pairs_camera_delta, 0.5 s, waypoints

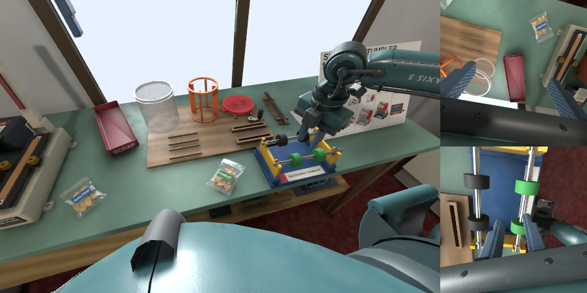R 241 -16 481, 4 66 75, 55 61 -57, 29. L -298 -185 278, 0 67 74, -97 19 -17, 110. Base. Head -15 48. Camera 478, 0 -67 -74

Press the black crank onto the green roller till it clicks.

R: position x=-37 y=-35 z=+25 rotation rx=-1.3 ry=-18.1 rz=-29.7 | L: position x=+0 y=+0 z=+0 | base forward=+0 left=+0 turn_left=+0.0
